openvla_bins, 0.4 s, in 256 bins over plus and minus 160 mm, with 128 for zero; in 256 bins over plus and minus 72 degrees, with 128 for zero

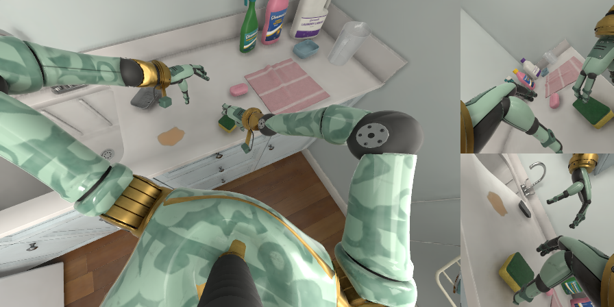R 11 -119 559, -4 5 100, -73 -68 1, 80, tips 12 -7 104, 18 85 105, 3 86 105. L -109 -206 494, 24 20 95, -62 78 -1, 81, tips 13 11 103, 18 -89 104, 3 -90 105. Camera 563, 0 -39 -92

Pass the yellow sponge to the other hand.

114 124 132 128 130 125 252 128 128 128 128 128 128 128 128 128 122 129 122 127 130 134 255 128 128 128 128 128 128 128 128 128
